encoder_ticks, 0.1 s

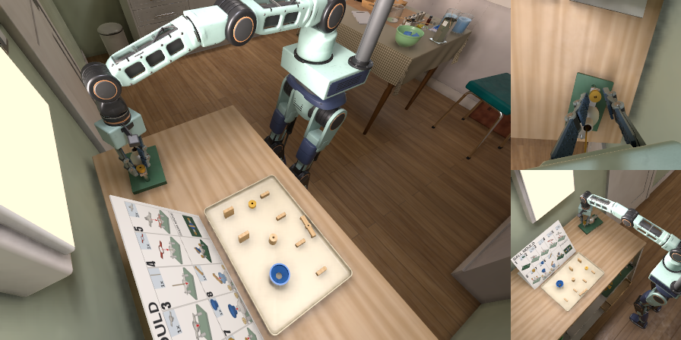R joints -7 77 -8 27 9 72 69, 754 70 103, 8 1 -100, 90 42 7, 34. Torso joints 449. Base. Camera 698 635 695, -33 -49 -80, -85 53 3
1965,2923,1957,2356,2145,2866,2828,34,449,0,0,2048

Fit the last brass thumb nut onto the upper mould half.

1966,2917,1962,2351,2139,2879,2783,34,449,0,0,2048
